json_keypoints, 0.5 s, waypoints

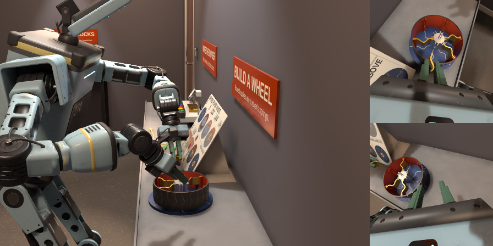R 470 -331 156, 54 44 -72, 63 -78 -1, 39. L 457 -53 118, 17 -63 -76, -95 -29 3, 12. Camera 496 -1443 630, -1 96 -27, 100 1 0
{"right": {"points": [405.3, -384.1, 242.3, 451.5, -308.1, 156.6, 488.6, -353.8, 156.2]}, "left": {"points": [436.8, 22.6, 208.4, 441.4, -58.0, 118.1, 472.3, -48.4, 117.0]}}

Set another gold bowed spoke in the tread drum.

{"right": {"points": [405.1, -384.4, 241.7, 451.3, -308.2, 156.1, 488.4, -353.9, 155.7]}, "left": {"points": [457.6, -39.1, 195.0, 453.4, -119.0, 105.1, 473.4, -116.6, 104.2]}}
